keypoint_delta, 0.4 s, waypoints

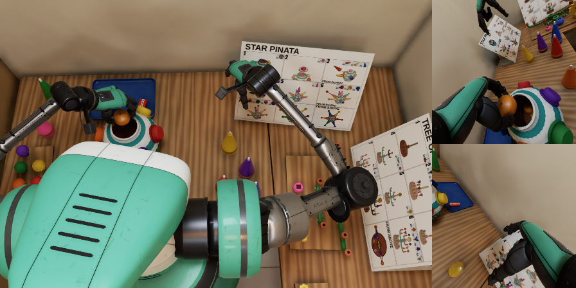R 59 1010 594, 0 100 0, -36 0 93, 96, tips 15 -12 123, 23 106 124, 6 106 125, -10 40 66, -21 39 60. L -291 1078 540, 0 100 1, -87 0 -49, 42, tips 16 -16 124, 24 -74 126, 6 -74 125, -10 -43 56, -22 -41 51. Base. Camera 1312, 0 92 38, 100 0 0

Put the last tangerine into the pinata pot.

R500500500t500500500i500500500m500500500r500501500l501500500 L500516490512500508488500489t500488498i499507499m500507498r500500500l501501501
